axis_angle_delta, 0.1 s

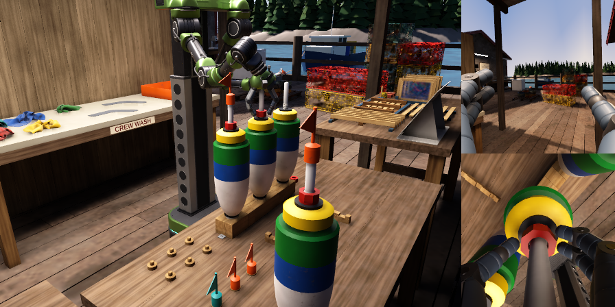R 701 -457 424, -1 -1 -100, -70 -71 1, 44, tips 0 -32 145, 12 29 146, -12 30 147. L 176 439 471, -39 84 38, 88 46 -12, 108, tips 0 63 145, 12 -62 147, -12 -62 146. Base. Camera 1429 -1553 726, -59 73 -34, 78 62 -1

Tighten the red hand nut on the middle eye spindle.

right position: 0.1 0.0 0.1; rotation: 0.02 -0.02 1.00 22.0; gripper: 2.8; thumb: 0.0 1.1 0.0; index: 0.0 -0.9 0.0; middle: 0.0 -1.1 0.0
left position: 0.0 0.0 0.0; gripper: 10.8; thumb: 0.0 0.1 0.0; index: 0.0 0.0 0.0; middle: 0.0 -0.1 0.0
base: 0.0 0.0 0.0
